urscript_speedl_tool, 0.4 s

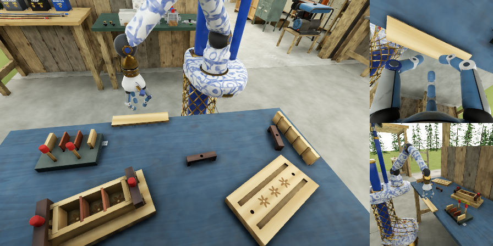R -190 479 572, 0 100 0, -100 0 -6, 37, tips 0 -27 146, 23 13 146, -23 13 146. Base. Camera 570, 3 72 69, 100 -4 0

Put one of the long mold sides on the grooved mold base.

speedl(in_tool([-0.020, 0.004, 0.000, 0.00, 0.00, 1.38]), a=5)
rq_move(187)
set_thumb([0.000, -0.002, 0.003])
set_index([0.005, 0.002, 0.003])
set_middle([-0.002, 0.002, 0.003])
set_base([0.000, 0.000, 0.000])
